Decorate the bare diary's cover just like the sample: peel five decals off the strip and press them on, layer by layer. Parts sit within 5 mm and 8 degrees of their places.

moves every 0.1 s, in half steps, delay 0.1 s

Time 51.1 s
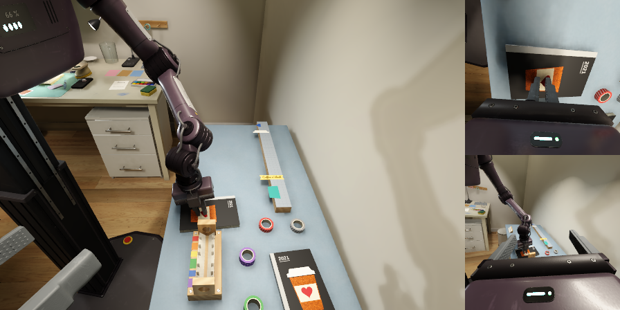C540 R458554281542507591587468462110e388485240 L480653363517599502598483513011e445565436

hold
hold
hold
L496502502498500512500
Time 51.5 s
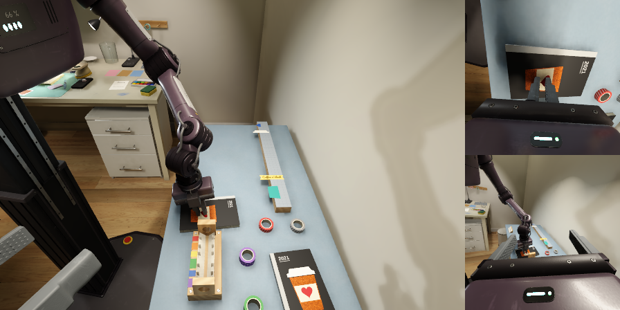C540 R458554281542507591587468462110e388485240 L480653363517599502598483513011e445565436

L494504501497500523500
L494506501497500523500
L494508501498500519500
L496510502497500513500
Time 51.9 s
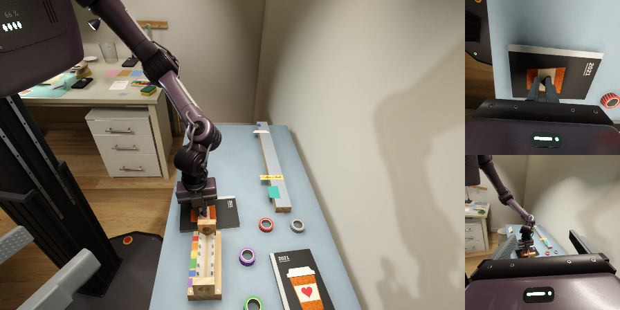C540 R458554281542507591587468462110e388485240 L479653363503600500599497514012e445566431

L497512503
L497510503500500503500
hold
hold
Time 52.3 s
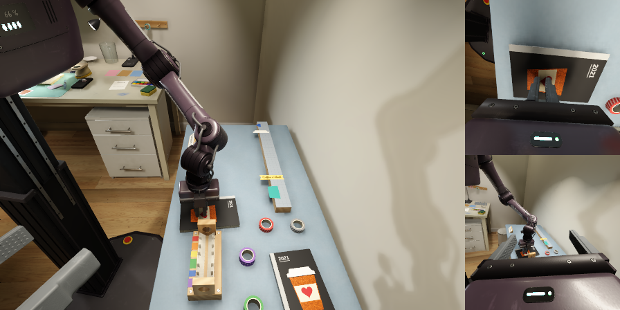C540 R458554281542507591587468462110e388485240 L479654363499600500599501514011e446565430

L495508503498500506507
L493508502498500512500
L490506502
hold
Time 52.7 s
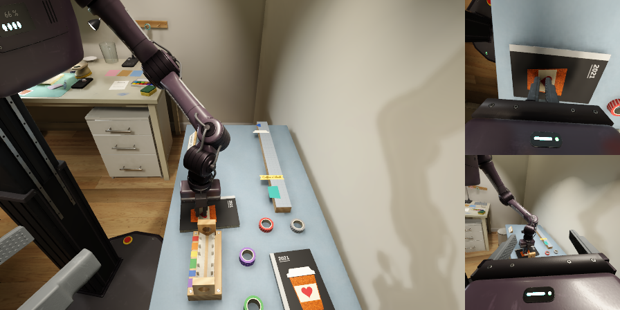C540 R458554281542507591587468462110e388485240 L478654363494600499599506513017e446565428

L496508502499500502500
hold
hold
L496496502
L496488505500500500500
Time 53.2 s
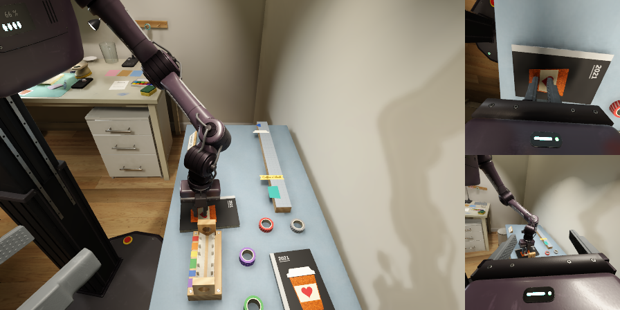C540 R458554281542507591587468462110e388485240 L478654363494600499599506513018e446565428

L496488502501500496500
L494494501499502492500
L493498502500502490500
L494500501501502493500
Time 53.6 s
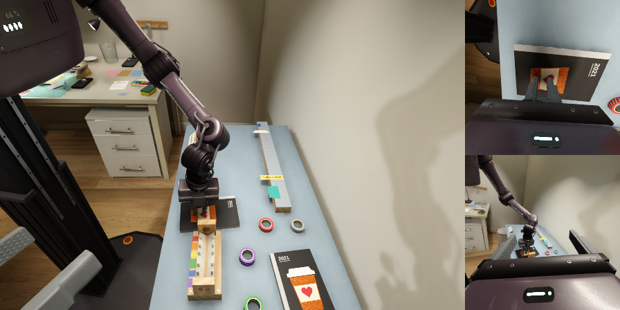C540 R458554280542507591587469462110e388485240 L477652363498600499599502513018e445566431

L497508500
L500516503
L500522503
L499522502
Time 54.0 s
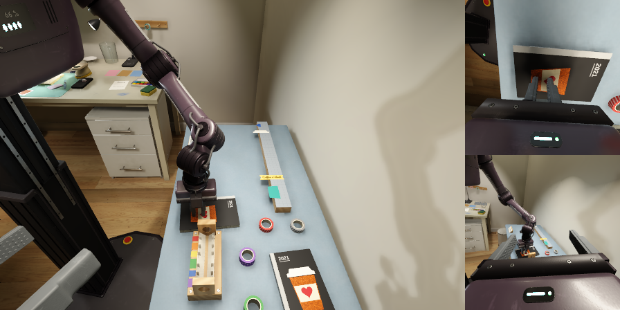C540 R458554281542507591587468462110e388485240 L477654363500600500599500512017e445566431

L499524502
hold
hold
hold
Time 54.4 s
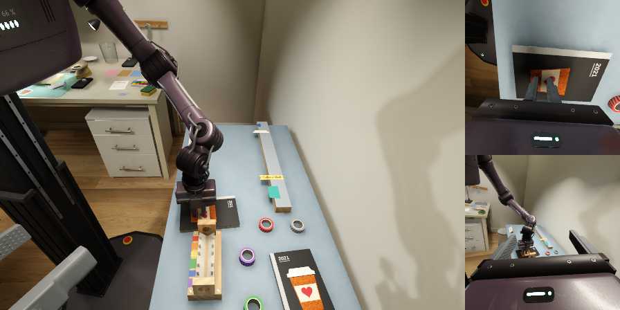C540 R457554281542507591587468462110e388486239 L477654363501600500599499512017e445566430

L496506502
L497486503499500502500
L501466511498500499500
L506452525499500494500
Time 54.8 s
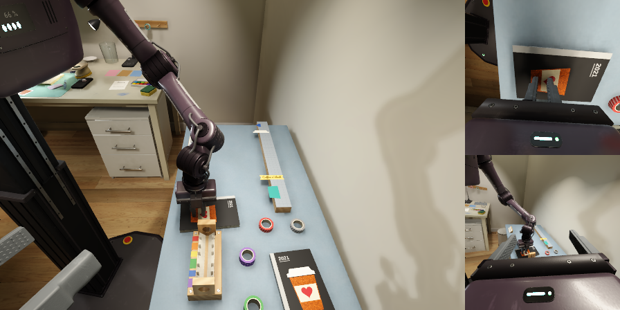C540 R459555280542507591587469462110e388485240 L478652363501600500599499512018e445566432

L513452554500500487500
L525452577501502480500
L534454589502502478500
L535456590502502478500
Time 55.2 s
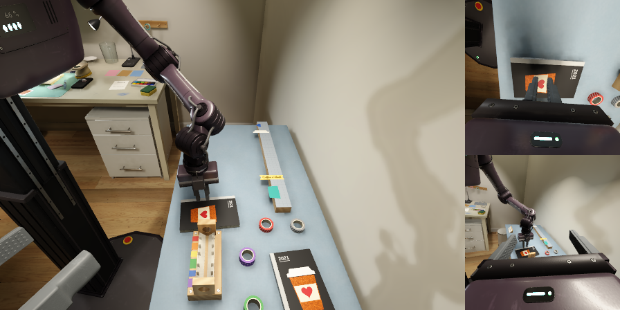C540 R458554281542507591587468462110e388485240 L482642375512599500599488511018e443563448

L535460590502502478500
L537464591500502477508
L537474594500502477500
L536482596502502478500
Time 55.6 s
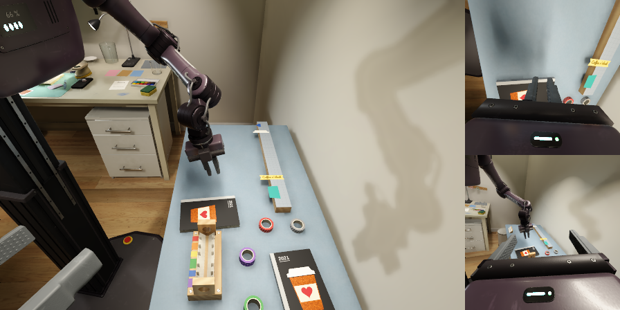C540 R458554281542507591587469462110e388485240 L490633395528596501595472510018e439553468

L537492597502502478500
L539498598502502478500
L540502600502502478500
L540502597502502478500
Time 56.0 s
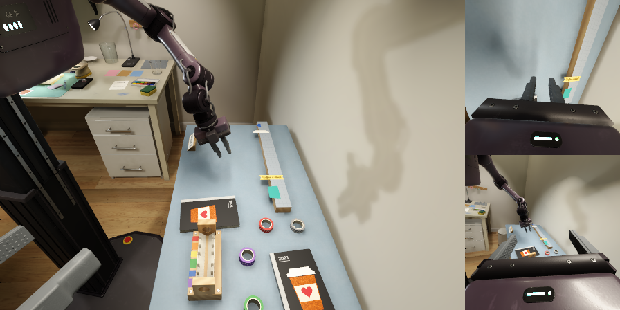C540 R458554281542507591587468462110e388485240 L499632417543590503590457507026e434539483

L540500597501500480500
L539500598499500479500
L537504597499502479500
L537510594501502480500e493478512
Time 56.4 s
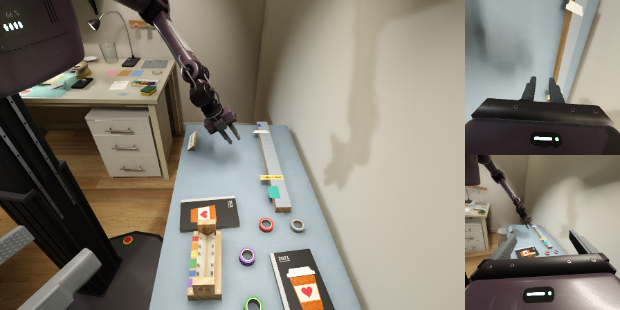C540 R458554281542507591587468462110e388485240 L507633438556583503582444506026e429530490

L536516586501502483500
L534520579503500484500
L529526575501500486500
L529530572500500487500
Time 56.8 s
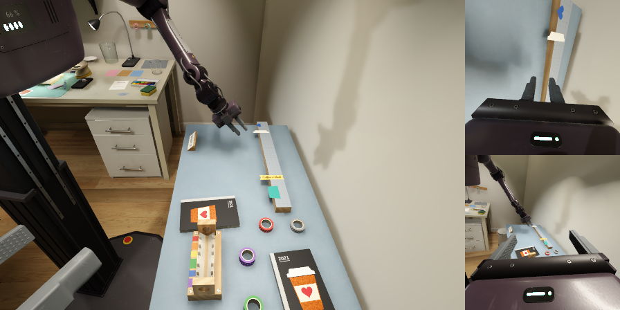C540 R458554281542507591587468462110e388485240 L515637456566575503575434505026e428530490

L527530571500500487500
L524530569502502488500
L520524555502502491500
L513514538501500493500
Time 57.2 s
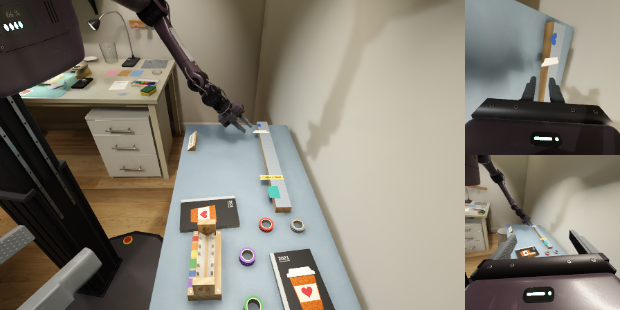C540 R458554281542507591587468462110e388485240 L522643472573569503569427503026e429535487

L506506521
L502502507
hold
hold
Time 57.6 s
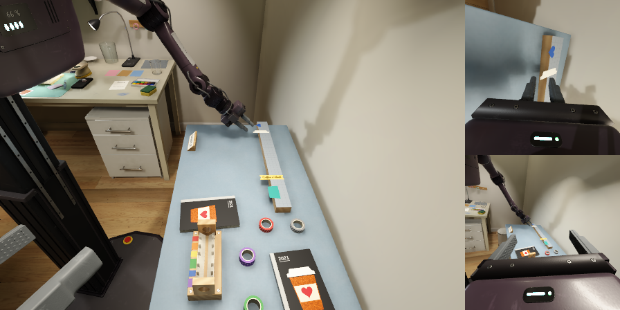C540 R458554281542507591587468462110e388485240 L523645475574567503567426503026e429537486

hold
hold
L507516501
L519532502
L526530500
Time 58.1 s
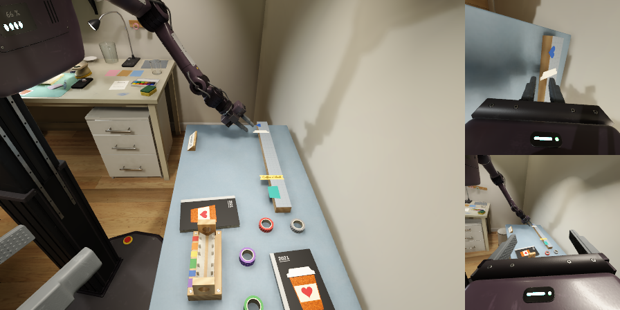C540 R458554281542507591587468462110e388485240 L524646476574567503567426503026e429538485

L528518500
L526508500
L523496500
L513486503
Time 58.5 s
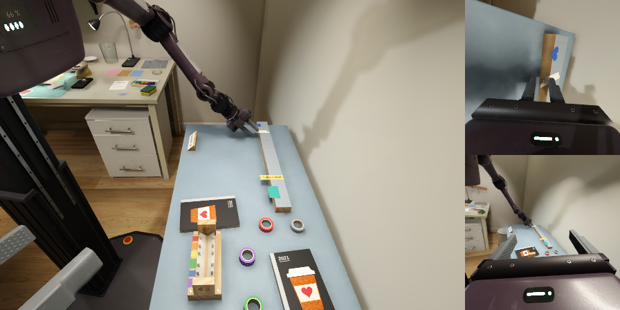C540 R458554281542507591587469462110e388485240 L531651476574567503567426503026e434544480

L504482501
L500488500501500498500
hold
hold
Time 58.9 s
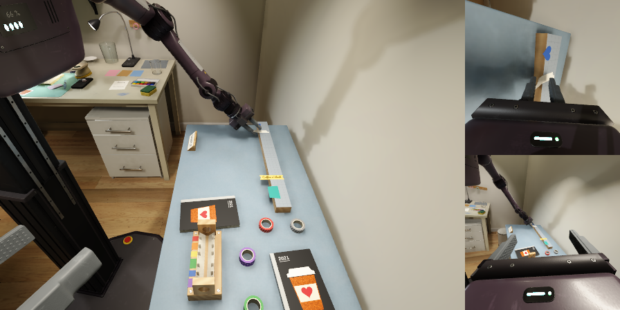C540 R458554281542507591587468462110e388485240 L532649476575567503567425503026e433543480

L499498502500500500474
hold
hold
hold
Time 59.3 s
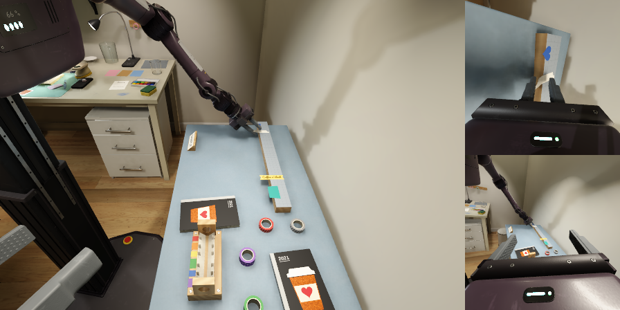C540 R458554281542507591587468462110e388485240 L532649476574567503567425503026e433543481

hold
hold
L504496501
L507486501499500502500
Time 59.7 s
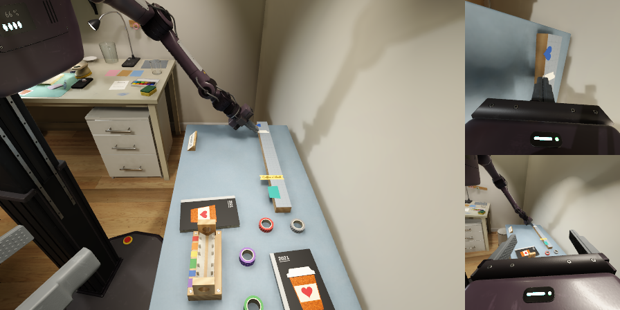C540 R458554281542507591587468462110e388485240 L532649476574567503567426503000e433543481

L507474501499500504500
L506466502501500506500
L502464501501500508500
L496458499500502510500
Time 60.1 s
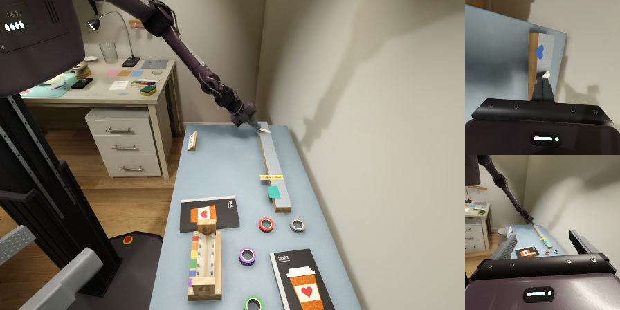C540 R458554281542507591587469462110e388485240 L534643476572569503569428503000e434537484

L486452499499506514500
L470442499501510521500
L457430499501512527500
L453426498500512528500
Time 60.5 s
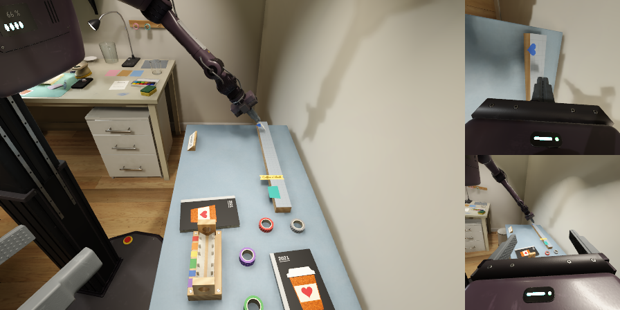C540 R458554281542507591587468462110e388485240 L530632476562578500578438499000e430524491

L456430498499512527500
L464444500501510521500
L474460500500506516500
L486482499
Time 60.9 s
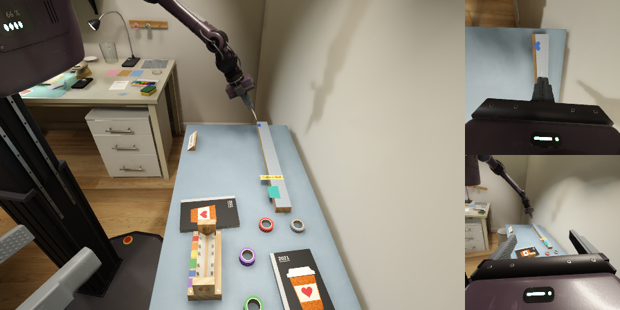C540 R458554281542507591587468462110e388485240 L522619475549587497587451493000e428516494

L496494499500502503500
hold
hold
L492500478500508500500
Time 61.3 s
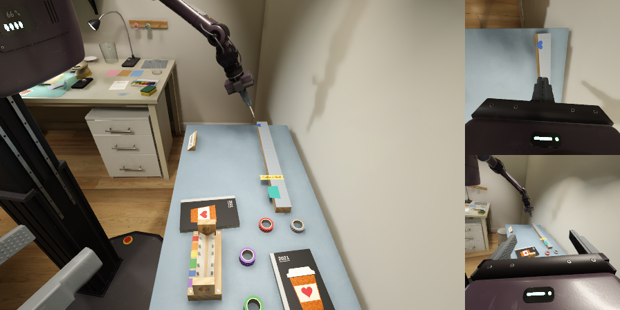C540 R458554281542507591587468462110e388485240 L521617475545589496589455491000e427514495

L488502452500518500500
L482506427500526500500
L479508408500532500500
L475508400500534500500
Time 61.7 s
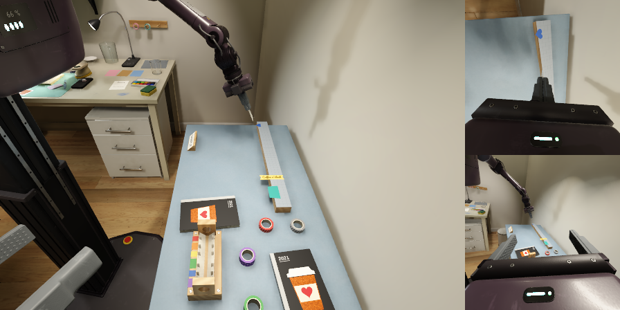C540 R458554281542507591587468462110e388485240 L518618463544589489586455478000e428516494

L475508397500536500500e519518489
L475508397500538500500e523518488
L475506400500536500500
L474508399500536503500
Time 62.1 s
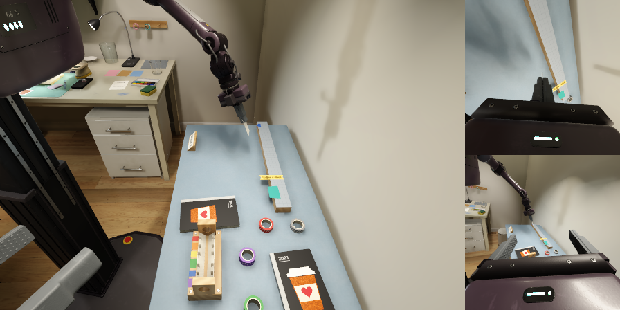C540 R458554281542507591587468462110e388485240 L513620440539589478577455455000e432520492

L474508399500538503500
L475508400500536500500
L474508399500536500500
L472508401500536500500
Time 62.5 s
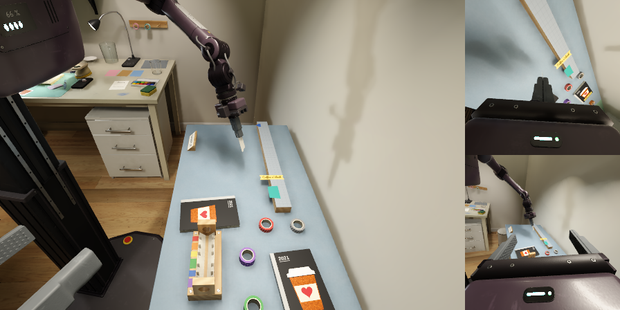C540 R458554281542507591587468462110e388485240 L508622418531590469562456435000e439527487

L474508402500536500500
L472510401500536500500
L474512402502534501500e547532448
L476518409502530501500e545530444
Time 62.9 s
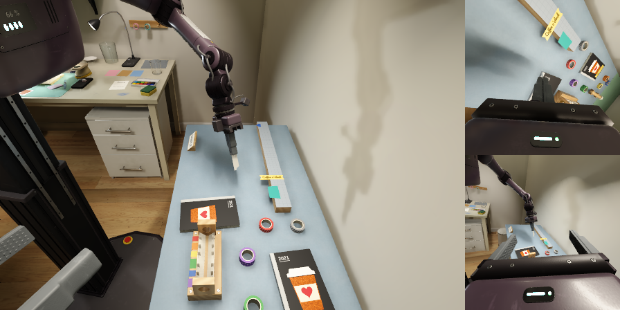C540 R458554281542507591587468462110e388485240 L502624396521590462542457420000e447535477

L478522416500526500500e538532443
L478528423499524502500
L479530424499522502500
L479530427500522500500
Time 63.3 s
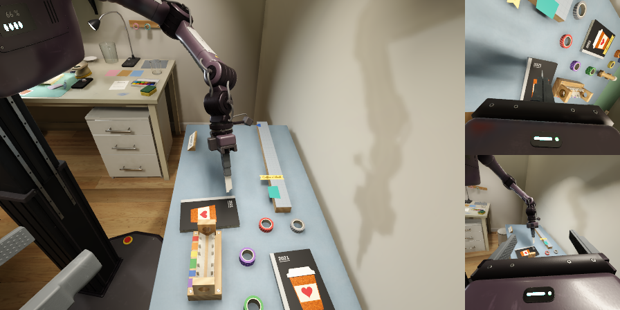C540 R458554281542507591587469462110e388485240 L498630377512590459526457413000e455542465

L481530428500520500500
L484524443500516500500
L487514462500510500500
L494506482
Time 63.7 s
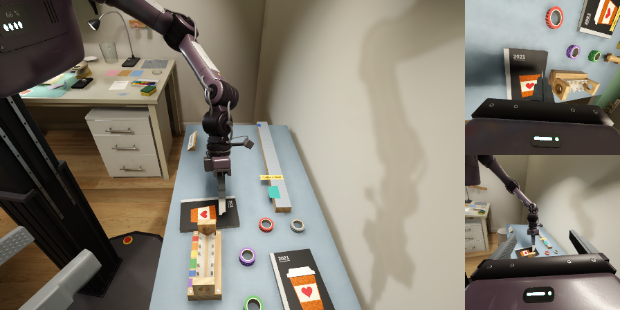C540 R458554280542507591587469462110e388485240 L495636362506591458513457410000e459546454

L497502495498502499500
hold
L497500503500500500500
hold
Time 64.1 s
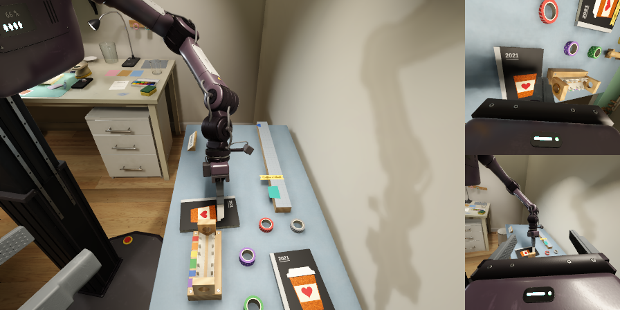C540 R458554281542507591587468462110e388485240 L494637360506590457512457410000e459547453

hold
L500512503
L499526504501500498500
L497528510
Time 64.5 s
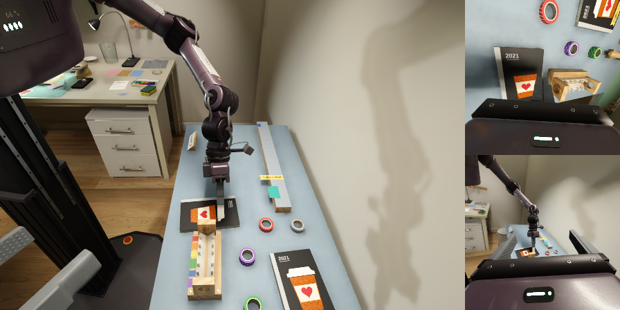C540 R458554280542507591587469462110e388485240 L494639361506591458512458410000e458548452

L498522519504500501500
L496520525513500503500
L494520523523500503500
L496520520530500504500
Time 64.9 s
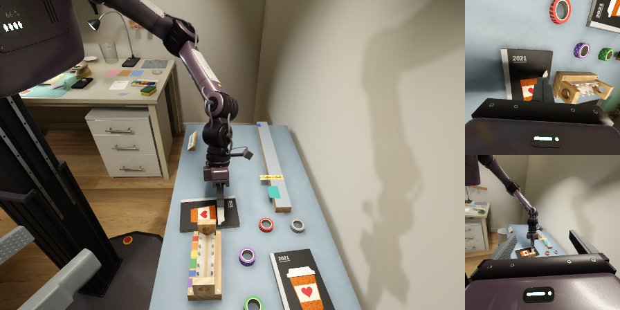C540 R458554281542507591587468462110e388485240 L494644364504593465512464407000e459548449

L497518516532500502500
L497518513532500502500
L497520510530500504500
L497518507526500503500
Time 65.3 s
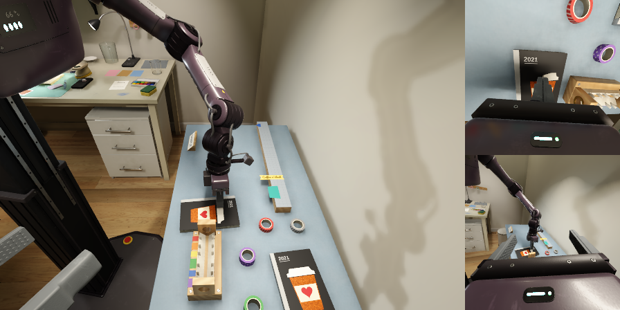C540 R458554280542507591587469462110e388485240 L493649367502599488513487402000e463549436

L498516506519500502500
L499510504512500502500
hold
hold
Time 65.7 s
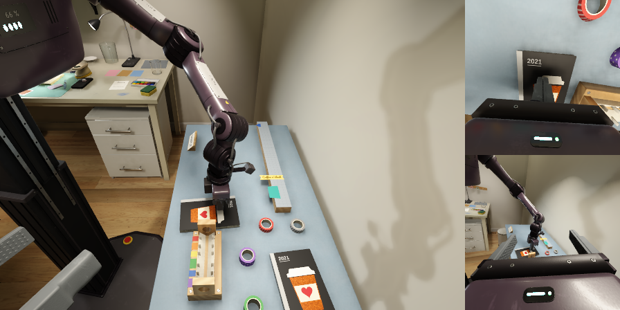C540 R458554280542507591587469462110e388485240 L494652368500600500513500401000e464549428

hold
L497502503
L497504503500498500510
L497506503500500500507
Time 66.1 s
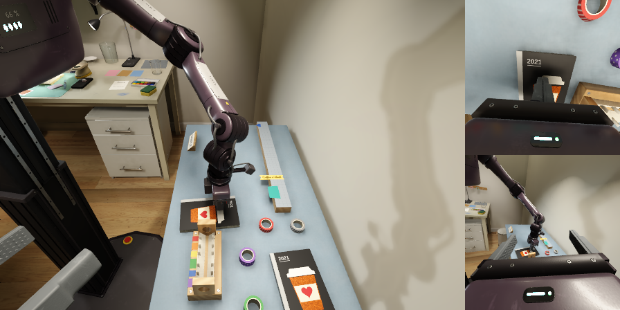C540 R458554281542507591587468462110e388485240 L494652368500600500513500401000e464549428

L497510503502500501500
L497512503507500501500
L497514503510500500511
L497514503509500502500
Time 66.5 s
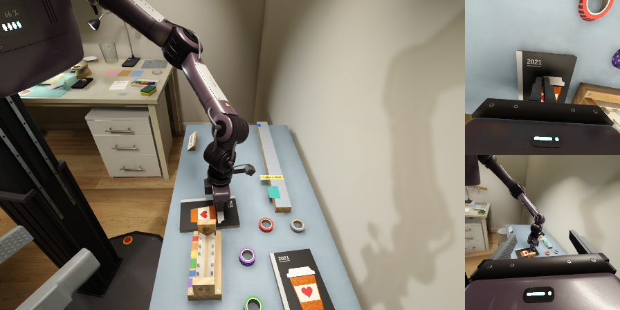C540 R458554281542507591587468462110e388485240 L494653368500600503513503401004e464549424

L497512507507500501514
L495510509
L495506509500500500508
L496506512
